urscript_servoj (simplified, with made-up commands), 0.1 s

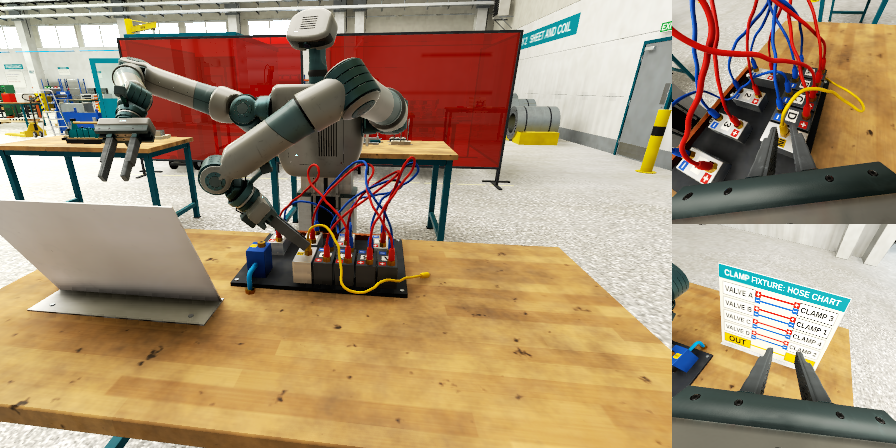R joints 23 109 -24 138 -112 37 47, 515 -429 1129, 73 16 -67, 21 -98 0, 40. L joints 104 -8 -125 80 -56 101 13, 496 30 969, -33 62 -72, 88 47 0, 22. Torso joints 730. Base. Camera 1287 225 1327, -93 -13 -36, -14 99 0
right: servoj([0.4026, 1.9040, -0.4256, 2.4098, -1.9591, 0.6484, 0.8190])
right: rq_move(175)
left: servoj([1.8083, -0.1475, -2.1820, 1.3905, -0.9801, 1.7566, 0.2290])
left: rq_move(211)
set_torso([0.730])
set_base([0.000, 0.000, 0.0000])

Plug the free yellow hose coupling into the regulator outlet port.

right: servoj([0.4046, 1.9027, -0.4317, 2.4107, -1.9654, 0.6468, 0.8216])
left: servoj([1.8424, -0.2012, -2.1688, 1.2804, -0.9365, 1.8181, 0.2168])
set_torso([0.731])
set_base([0.000, 0.000, -0.0001])
